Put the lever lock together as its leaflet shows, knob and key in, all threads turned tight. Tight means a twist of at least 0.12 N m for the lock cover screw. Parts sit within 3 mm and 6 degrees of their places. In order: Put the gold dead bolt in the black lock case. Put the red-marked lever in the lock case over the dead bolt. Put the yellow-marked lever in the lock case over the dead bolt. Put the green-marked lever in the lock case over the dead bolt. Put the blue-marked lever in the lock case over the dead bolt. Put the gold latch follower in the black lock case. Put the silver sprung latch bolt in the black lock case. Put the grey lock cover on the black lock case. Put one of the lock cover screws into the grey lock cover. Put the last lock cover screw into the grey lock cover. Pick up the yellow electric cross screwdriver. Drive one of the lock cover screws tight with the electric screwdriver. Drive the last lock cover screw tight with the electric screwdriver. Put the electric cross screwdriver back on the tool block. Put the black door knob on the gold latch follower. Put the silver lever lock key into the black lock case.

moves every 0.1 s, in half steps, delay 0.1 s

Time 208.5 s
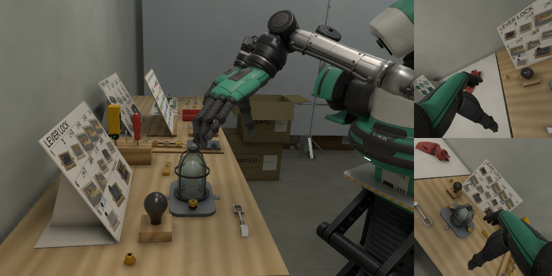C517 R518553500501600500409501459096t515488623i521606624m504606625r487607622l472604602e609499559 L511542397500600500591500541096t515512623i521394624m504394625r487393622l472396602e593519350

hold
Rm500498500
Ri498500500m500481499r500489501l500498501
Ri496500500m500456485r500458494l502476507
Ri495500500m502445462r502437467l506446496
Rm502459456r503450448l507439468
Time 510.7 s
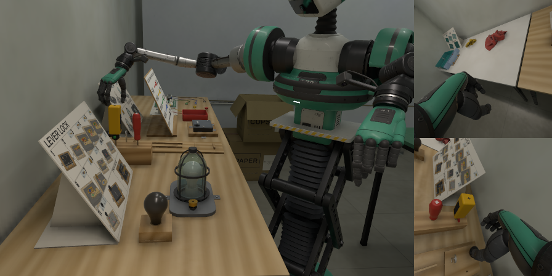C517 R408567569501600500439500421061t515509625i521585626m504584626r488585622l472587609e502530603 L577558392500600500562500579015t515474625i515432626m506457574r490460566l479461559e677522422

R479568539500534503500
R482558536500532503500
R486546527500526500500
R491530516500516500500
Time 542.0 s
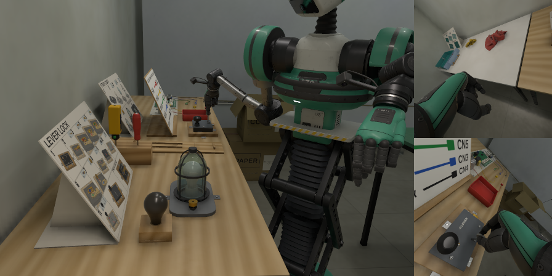C517 R504591657501600494486506599000t516540624i516554626m506545563r490542556l478541551e569573585 L577558392500600500562500579015t515474625i515432626m506457574r490460566l479461559e677522422

R500502500500492500500
hold
R500500500
hold
R500502500
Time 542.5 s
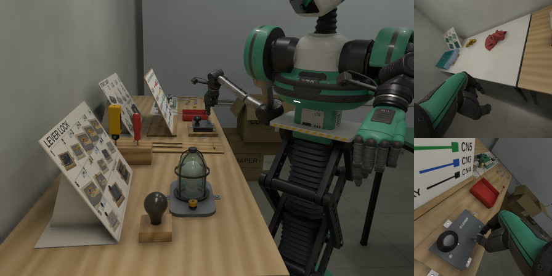C517 R504591657501600495482506598000t516540624i516554626m506545563r490542556l478541551e570573585 L577558392500600500562500579015t515474625i515432626m506457574r490460566l479461559e677522422

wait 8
Rt501509497i502490496
hold
hold
R500500500
R499498502
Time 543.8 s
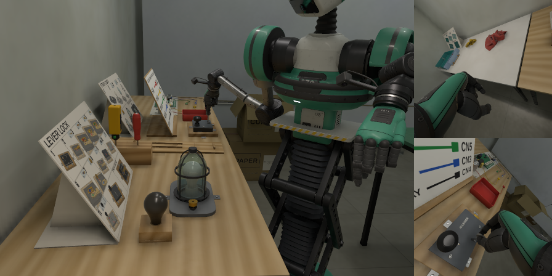C517 R504591657501600495482506598000t516540624i517553625m506545563r490542556l478541551e570573584 L577558391500600500562500579015t515474625i515432626m506457574r490460566l479461559e677522422

hold
hold
hold
hold
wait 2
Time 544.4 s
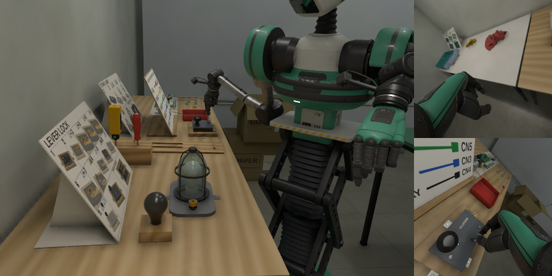C517 R504591657501600495482506598000t516540624i517553625m506545563r490542556l478541551e570573585 L577558392500600500562500579015t515474625i515432626m506457574r490460566l479461559e677522422

R500500500
R501502498
R501504498
R500506500
R500508500
R500508500e488510489
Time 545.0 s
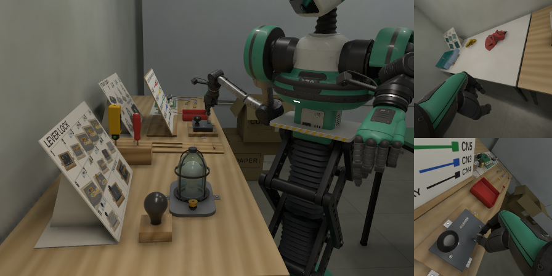C517 R504592657501600495482506598000t516540624i517553625m506545563r490542556l478541551e570573584 L577558392500600500562500579015t515474625i515432626m506457574r490460566l479461559e677522422

R500510500e482514484
R500510500e483512486
R500510500
R500510500
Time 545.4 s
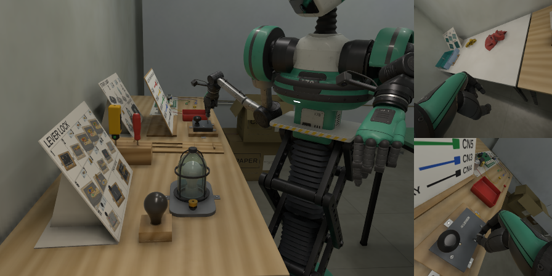C517 R504594657501600494482506598000t516540624i517553625m506545563r490542556l478541551e567575582 L577558392500600500562500579015t515474625i515432626m506457574r490460566l479461559e677522422

hold
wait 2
Rt501504499i501495498
Rt501500500i500499500
Rt500499500i500501500
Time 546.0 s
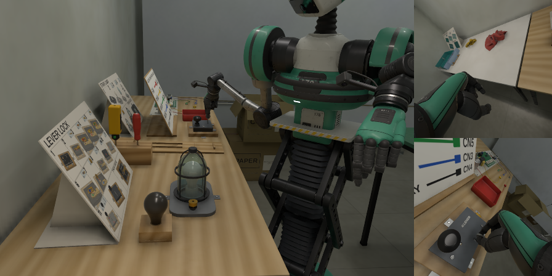C517 R504595657501600495482506598000t516539624i517554626m506545563r490542556l478541551e567575581 L577558392500600500562500579015t515474625i515432626m506457574r490460566l479461559e677522422

Rt500498500i500501500
Rt500498500i500502500
Rt500497500i500503500
Rt500493500i499508500m500498503r500499502l500500502
Rt499494500m500498505r500498506l500499503
